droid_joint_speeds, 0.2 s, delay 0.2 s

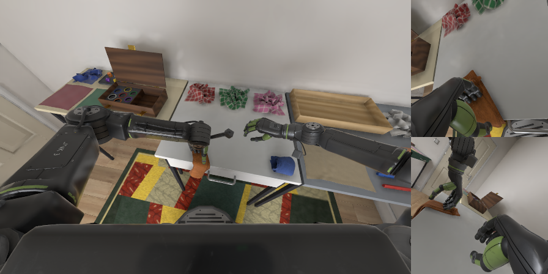R joints 57 70 -86 101 158 -27 -97, 452 -202 852, 22 45 -87, 39 77 50, 24, tips 15 27 124, 21 66 125, 4 66 125, -13 67 122, -27 68 110. L joints 74 20 -99 110 52 -88 107, 377 13 807, -30 -5 -95, -93 -19 30, 55, tips 15 -11 124, 21 -81 125, 4 -82 125, -13 -82 122, -27 -85 110. Torso joints 399. Base. Head 0 55. Camera 94 -1 1361, 57 0 -82, 0 -100 0

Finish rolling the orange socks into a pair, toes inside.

[0.00, 0.00, 0.00, 0.01, 0.00, 0.01, 0.01, 0.75, 0.000, 0.000, 0.000, 0.000, 0.000, 0.000, 0.000, 0.000, 0.000, 0.000, 0.000, 0.000, 0.000, 0.000, 0.000, 0.00, -0.20, 0.07, -0.46, 0.01, 0.04, -0.10, 0.41, 0.000, 0.000, 0.000, 0.000, 0.000, 0.000, 0.000, 0.003, 0.005, 0.000, 0.000, 0.000, 0.000, 0.000, 0.000, 0.000, 0.000, 0.000, 0.00, 0.00, 0.00]
